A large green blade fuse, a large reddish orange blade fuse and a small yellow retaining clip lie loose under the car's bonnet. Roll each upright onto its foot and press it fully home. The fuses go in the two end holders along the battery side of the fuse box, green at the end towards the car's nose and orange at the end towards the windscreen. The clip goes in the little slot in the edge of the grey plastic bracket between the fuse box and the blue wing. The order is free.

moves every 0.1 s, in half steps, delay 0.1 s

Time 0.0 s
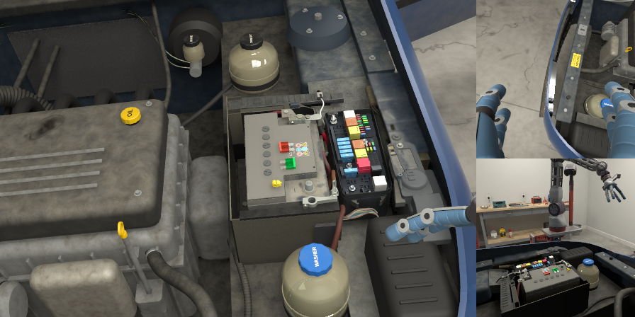C546 R541636326441580489470491595126t518426647i518574647m482574647r482426647e648556388

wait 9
R501502504
R497506525501502502500t500504500i500496500m500496500r500504500
R496512552502504503500t500507500i500493500m500493500r500507500
R496520578502506506500t500510500i500490500m500490500r500510500
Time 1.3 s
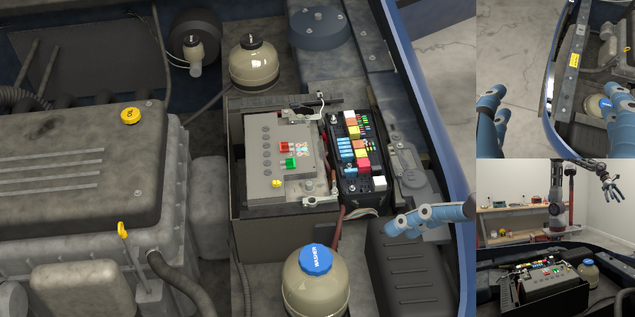C546 R541637330440580490471490595126t518428647i518571647m482571647r482428647e649556388

R495526593503508508500t500510500i500490500m500490500r500510500
R494530602503508508500t500509500i500489500m500489500r500511500
R494530602505508509500t500507500i500489500m500489500r500511500
R494530602505506509500t500505500i500489500m500489500r500511500
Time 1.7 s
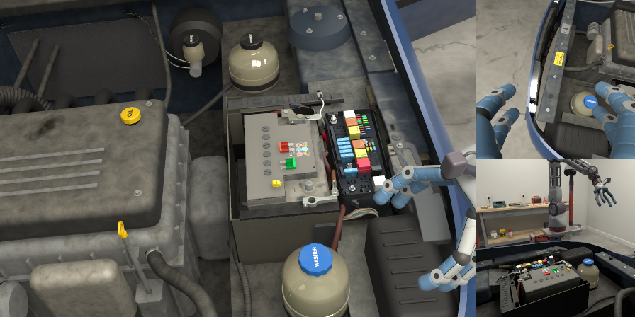C546 R539643350436577495476487596102t518441647i518559647m482559647r482441647e655556392

R494534602505506509500t500505500i500489500m500489500r500511500
R494534602505506509500t500506499i500489498m500489498r500511498
R494534602503506508500t500507500i500489494m500489494r500511494
R494536602502506506500t500508500i500489490m500489490r500511490
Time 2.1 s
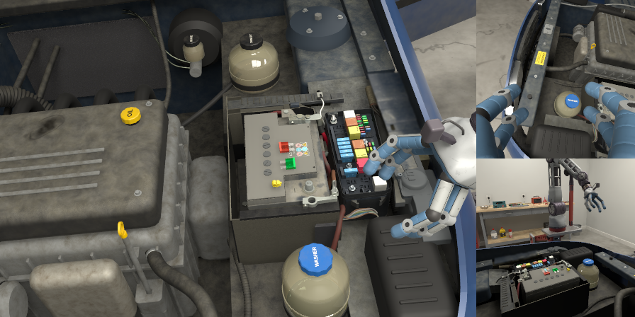C546 R538650371431572499481483597081t518448647i518545646m482545646r482455646e659556392

R494538602502506506500t500509498i500490487m500490487r500510487
R493536600502506503500t500509494i500496493m500496493r500504493
R493536600500506503500t500509491i500496493m500496493r500504493
R493536600498506501500t500509488
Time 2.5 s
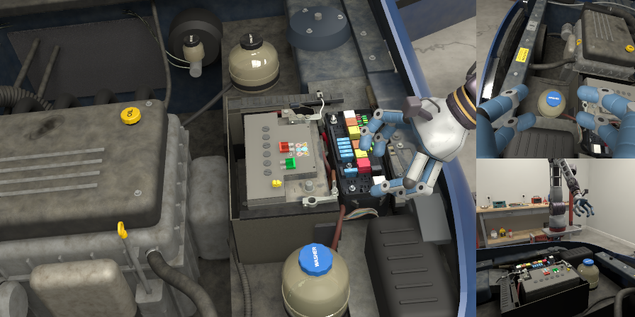C546 R536658393429570503485482597059t518459643i518534634m482534634r482466634e656556390

R493536603497506502500t500504494
R493538600496506501500t500503496
R493540600494506499500t500502497
R492542599492504499500t500504499i500497499m500497499r500503499
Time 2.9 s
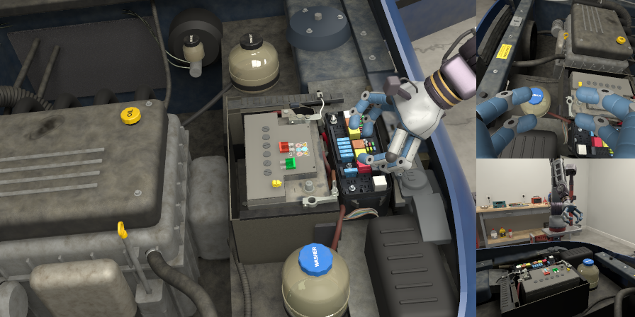C546 R535667414428570503489485598050t518465635i518532631m482532631r482468631e645556392

R492544599490504500500t500505500i500492497m500492497r500508497
R492544599491506502500t500501499i500501500m500501500r500499500
R493544597491506502500t500500497i500503501m500503501r500497501
R493546597491504502500
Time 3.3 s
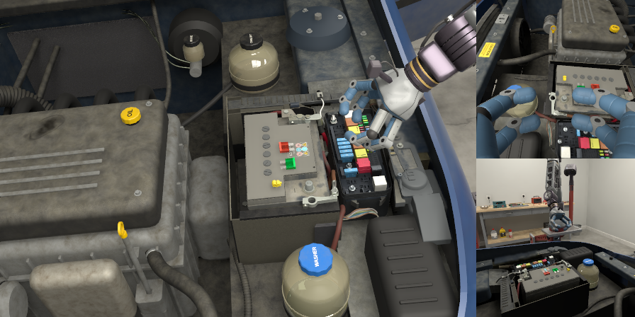C546 R533676435428570500492492599043t518469633i518528630m482528630r482472630e630559402

R492546593491504502500
R493542585491504502500
R496536572494504502500
R496530557497504502500
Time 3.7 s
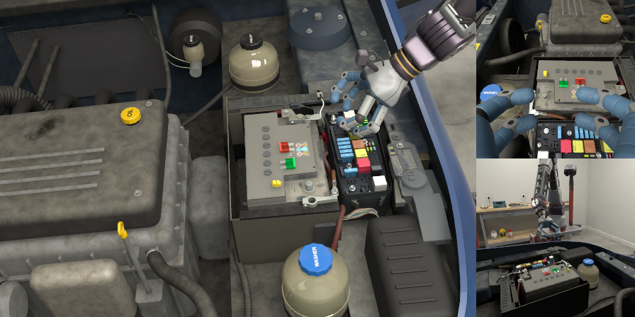C546 R531685454427569497494499600047t518468631i518532631m482532631r482468631e619565418

R497522541498504501500
R497512522
R499504508
R500500500500500500500
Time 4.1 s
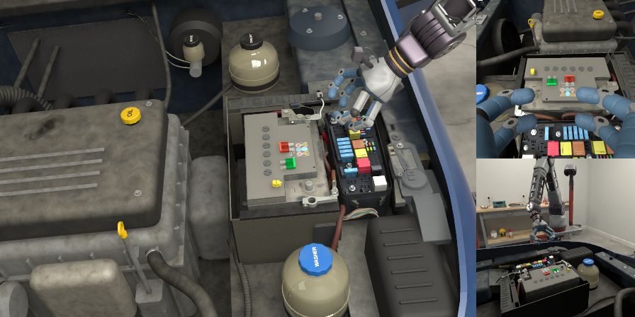C546 R531689461427568497496500600047t518468631i518532631m482532631r482468631e615569426

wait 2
R478510497t500501500i500498500m500498500r500502500
R454522493500500503500t500504500i500495500m500495500r500505500
R432538488499500506500
R422544488500502510500t500502500i500499500m500499500r500501500
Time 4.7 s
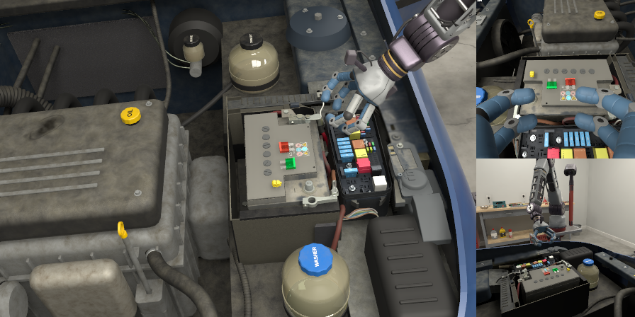C546 R526692460427568497496500600045t518469631i518531631m482531631r482469631e611571427

R419554488500502513500t500505499i500495498m500495498r500505498
R424558489501502514500t500501500i500499500m500499500r500501500
R438562493501502514500t500502500i500495499m500495499r500505499
R455560495501502514500t500499501i500501501m500501501r500499501
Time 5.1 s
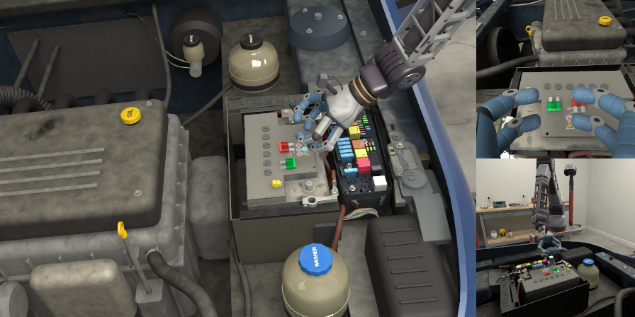C546 R509702458421562497497500600036t518474630i518526630m482526630r482474630e596582432

R475552497500502513500
R488540497t500499500
R497522500
hold
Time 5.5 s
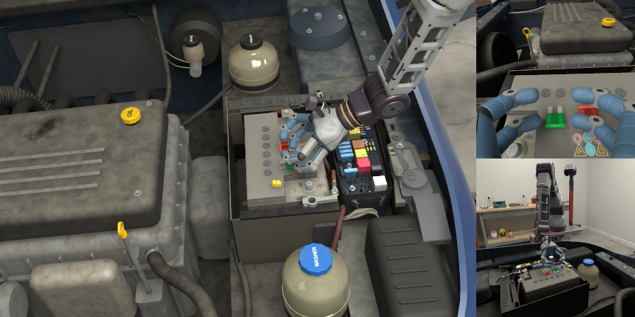C546 R503713457417555498498500600037t518473631i518527631m482527631r482473631e586592436

hold
hold
R502502499500500503500
R503506498
R503510498
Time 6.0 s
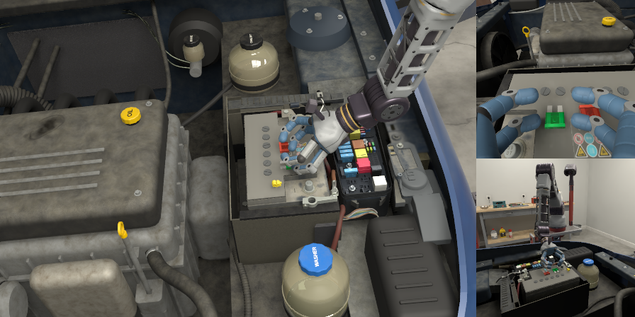C546 R503714457416554498498500600038t518473631i518527631m482527631r482473631e585593437

R500510497
R499512498
R498510501
R500508500
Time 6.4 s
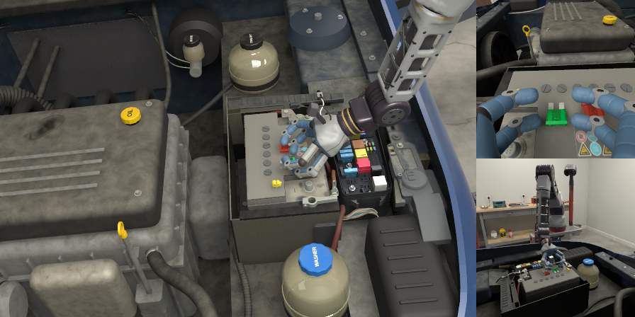C546 R503716456416554498498500600038t518473631i518527631m482527631r482473631e584595438

R500506500
R500506500
R500506500
hold
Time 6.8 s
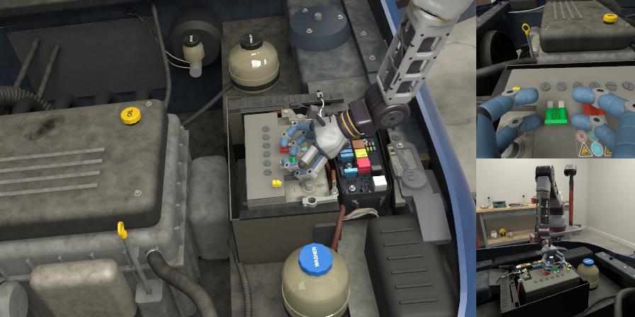C546 R503718456416554498498500600038t518473631i518527631m482527631r482473631e583596438

R500504500
R500500500
hold
hold
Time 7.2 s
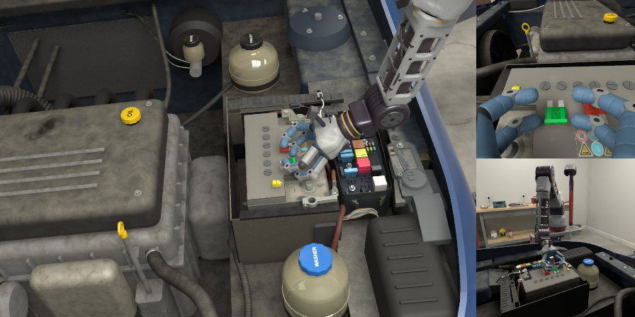C546 R503718456416554498498500600038t518473631i518527631m482527631r482473631e583597438

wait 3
Rt500504500i500497500m500497500r500503500
R501500502500500503500t500506500i500495500m500495500r500505500
Ri500495500m500495500r500505500
R500502500500500500500i500495500m500495500r500505500
Ri500495500m500495500r500505500
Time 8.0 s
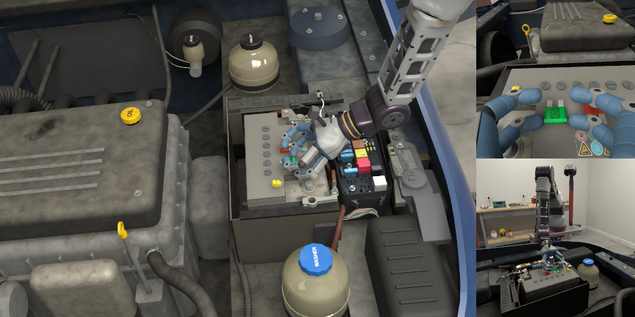C546 R503718457415553498498500600029t518478631i518523631m482523631r482477631e583597439

Rt500501500i500495500m500498500r500505500
Rt500502500i500495500m500501500r500500499
Rt500503500i500495500m500501500
Rt500504500i500495500
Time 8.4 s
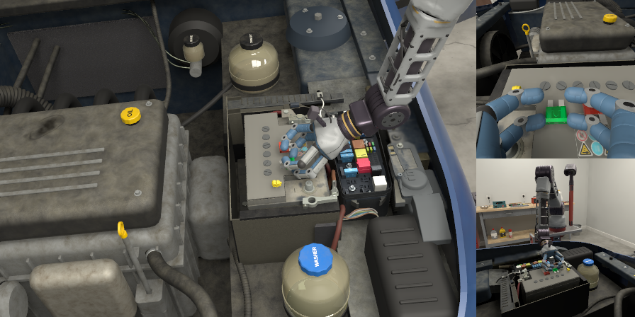C546 R503718456415553498498500600022t518480631i518518631m482522631r482479631e583597439

Rt500504500i500495500
Rt500503500i500495500
Rt500503500i500495500
Rt500503500i500495500
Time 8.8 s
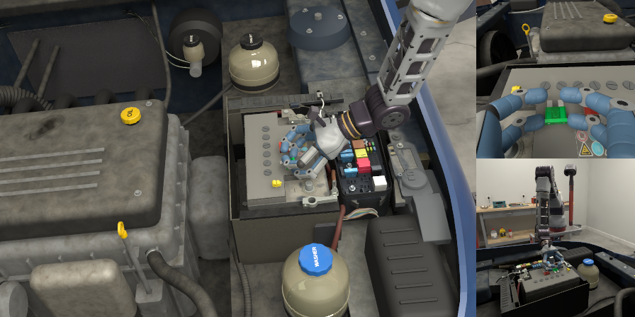C546 R503718456415553498498500600012t518484631i518512631m482522631r482478630e583597439

Rt500503500i500495500
Rt500503500i500495500
Rt500503500
Rt500503500
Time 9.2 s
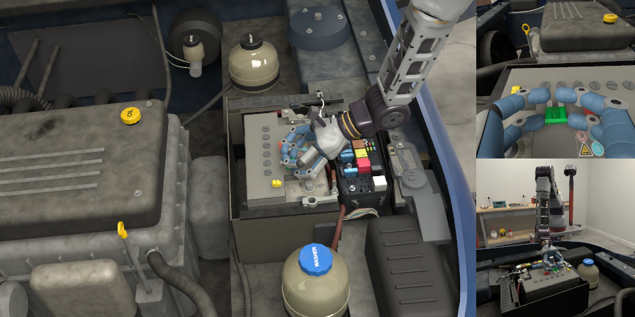C546 R503718456415553498498500600003t518487631i518507631m482522631r482478630e583597439

Rt500503500
Rt500503500
Rt500503500
R500500500t500503500
Rt500503499
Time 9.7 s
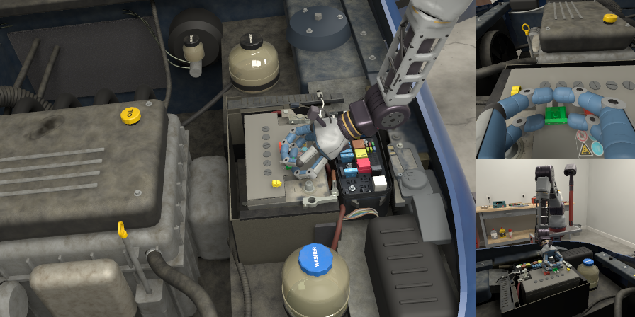C546 R503718456415553498498500600000t518492631i518505631m482522631r482478630e583597439

Rt500504499
Rt500499499i500498499m500499500
Rt500500498i500495497m500496498r500503499
Rt500500498i500495497m500496499
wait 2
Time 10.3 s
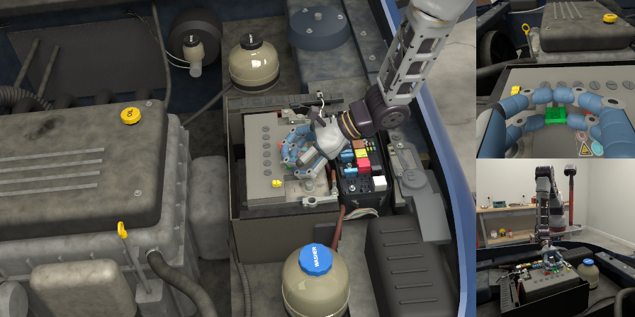C546 R503718456415553498498500600000t518491630i518504630m482521630r482479630e583597439

hold
R504484502501500502500
R508468504501502502500
R516462508498510497500
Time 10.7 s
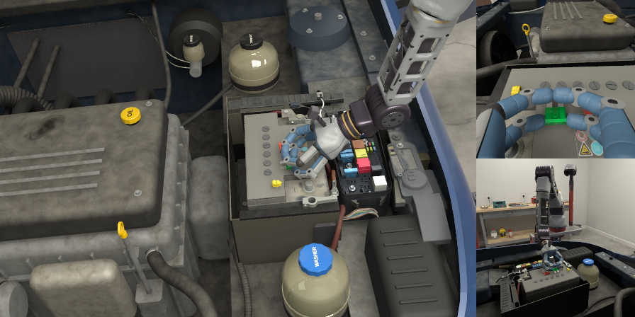C546 R503717457415553498498500600000t518491630i518504630m482521630r482479630e583596438

R522470511491518489500
R526478513488524484500
R524486514485526481500
R524492514485528481500
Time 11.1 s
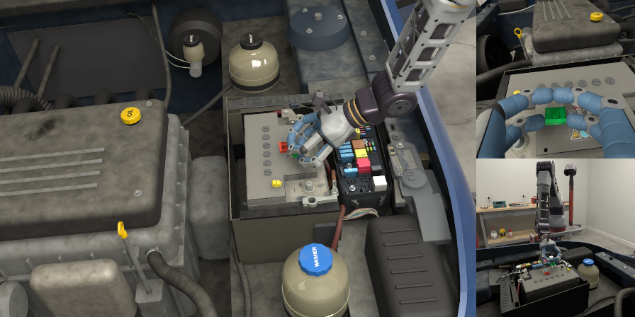C546 R508711459419558505510505599000t518491630i518504630m482521630r482479630e589588434

R524496514485528481500
R526498513486528483500i500498498
R527498514486530483500t500501499
R527502514486530483500
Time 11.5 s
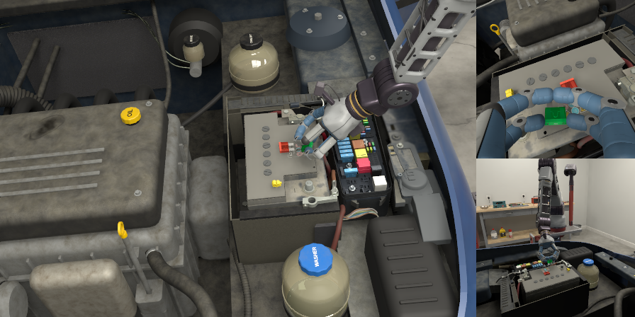C546 R513710462429569514531513594000t518491630i518504630m482521630r482479630e593583430

R524502514486530483500
R523502513488530484500
R524502511488530484500
R526504513486530486500
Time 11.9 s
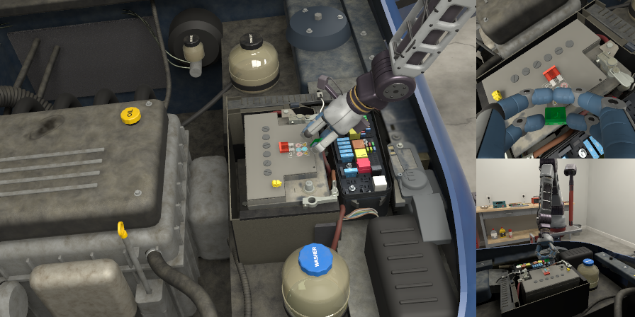C546 R519710465442579521552517583000t518491630i518504630m482521630r482479630e595580427

R526506513486532486500
R524506514489532486500
R523506513489530486500
R524506511489530486500
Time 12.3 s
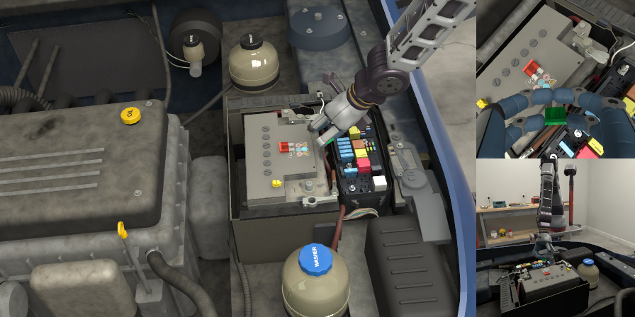C546 R525712468456586524572518567000t518491630i518504630m482521630r482479630e596579426

R524508511489532486500
R522508511489534486500
R522508511489532486500
R520510509490532487500
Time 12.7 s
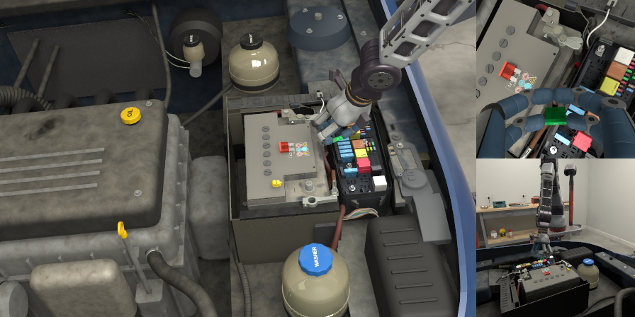C546 R530714471470592525587515547000t518491630i518504630m482521630r482479630e595579426

R522512508490532487500
R519512508490532487500
R519512508492530486500
R515516506492528486500
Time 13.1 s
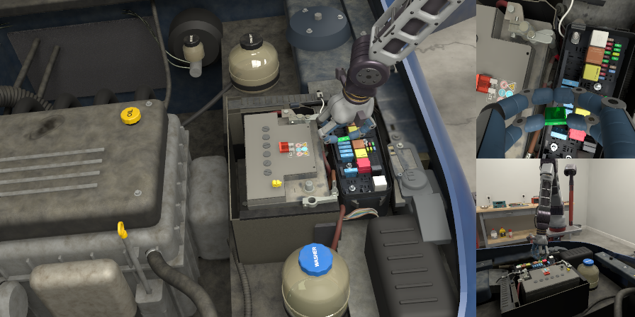C546 R535716472485596523597509524000t518491630i518504630m482521630r482479630e593581427

R511516504493524488500
R507514502494518492500
R503512500495512494500
R503506500498508497500
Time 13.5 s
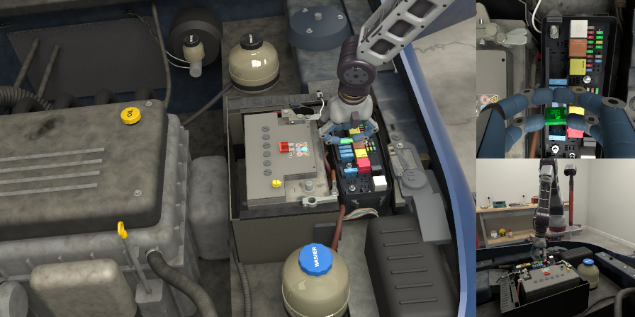C546 R538719473497598520600502507000t518491630i518504630m482521630r482479630e590585429

R500502500
hold
hold
hold
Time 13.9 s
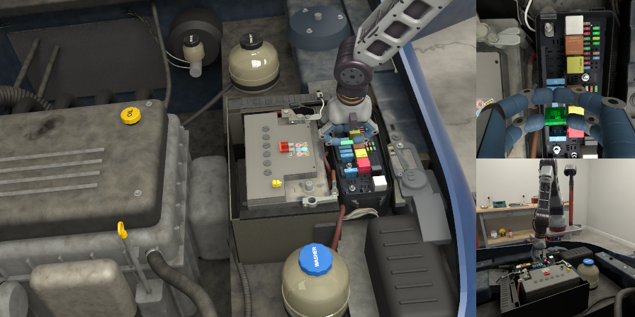C546 R538720473499598519600501503000t518491630i518504630m482521630r482479630e589585430

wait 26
Rt500502499i500497499
hold
hold
Rt500501500
hold
Ri500498499
hold
R502508503
R503514508500502500500
R503516510
R502512509
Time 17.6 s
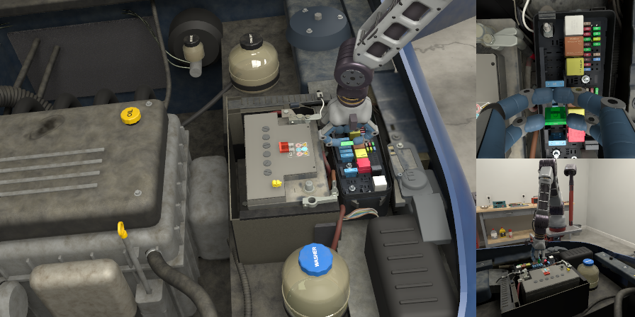C546 R539722474499598519600501502000t518491630i518504630m482521630r482479630e589586431

R501510507
R498508507
R499504508
R500498513
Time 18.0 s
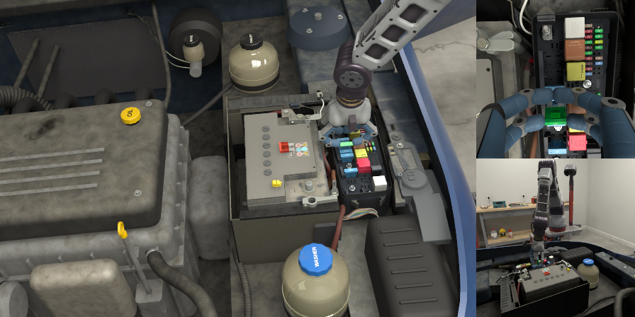C546 R539724476499598519600501502000t518491630i518504630m482521630r482479630e588588432

R501498514
R498500514
R500502516
R500502516
